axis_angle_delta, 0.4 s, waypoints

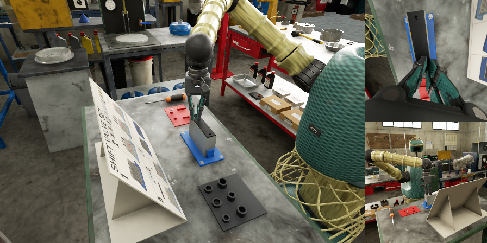R 663 -99 123, 1 3 -100, 96 -29 0, 9. Camera 876 511 554, -21 -78 -59, -97 26 1

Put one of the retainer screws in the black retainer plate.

position: 0.9 -0.8 0.0; rotation: 0.00 -0.01 -1.00 52.1; gripper: 0.7
